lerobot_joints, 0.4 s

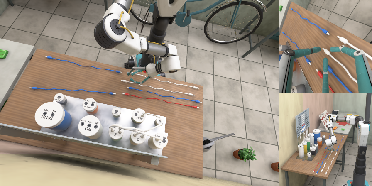R joints 91 27 -126 124 88 -101 26, 354 -245 65, -20 -67 -71, 20 68 -70, 30, tips 0 -22 200, 18 10 199, -18 11 199. Torso joints 368. Base. Camera 808 -358 909, -36 17 -92, 13 98 13
{"j1.pos": 91.4, "j2.pos": 27.0, "j3.pos": -125.6, "j4.pos": 123.7, "j5.pos": 88.4, "j6.pos": -101.4, "j7.pos": 26.0, "grip.pos": 17, "thumb_x.pos": 0.0, "thumb_y.pos": -21.8, "thumb_z.pos": 199.5, "index_x.pos": 18.2, "index_y.pos": 10.5, "index_z.pos": 199.5, "middle_x.pos": -18.2, "middle_y.pos": 10.7, "middle_z.pos": 199.2, "t1.pos": 367.8, "forward.pos": 0.0, "left.pos": 0.0, "turn_left.pos": 0.0}

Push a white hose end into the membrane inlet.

{"j1.pos": 89.6, "j2.pos": 27.1, "j3.pos": -128.1, "j4.pos": 122.3, "j5.pos": 85.4, "j6.pos": -100.1, "j7.pos": 25.2, "grip.pos": 17, "thumb_x.pos": 0.0, "thumb_y.pos": -21.1, "thumb_z.pos": 199.6, "index_x.pos": 17.9, "index_y.pos": 10.4, "index_z.pos": 199.4, "middle_x.pos": -18.7, "middle_y.pos": 11.0, "middle_z.pos": 199.5, "t1.pos": 367.4, "forward.pos": 0.1, "left.pos": -0.1, "turn_left.pos": 0.0}
